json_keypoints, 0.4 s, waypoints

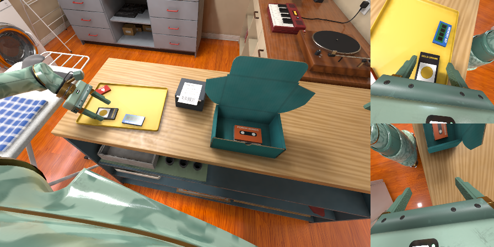R 475 -312 1086, -5 22 -97, 98 20 0, 110. L 380 485 883, 22 -62 -75, -94 -33 0, 75. Base. Head 22 56. Camera 124 27 1385, 52 21 -83, 38 -93 0
{"right": {"points": [480.4, -338.1, 1203.2, 411.0, -324.7, 1086.4, 538.5, -299.1, 1086.0]}, "left": {"points": [354.3, 559.1, 973.9, 335.4, 469.0, 883.4, 425.2, 500.4, 883.4]}, "base": [0.0, 0.0, 0.000], "head": [0.386, 0.971]}

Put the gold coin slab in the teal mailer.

{"right": {"points": [480.8, -337.9, 1203.0, 411.4, -324.6, 1086.3, 538.8, -298.9, 1085.8]}, "left": {"points": [361.8, 563.3, 955.3, 342.5, 473.4, 864.7, 432.3, 504.6, 864.6]}}
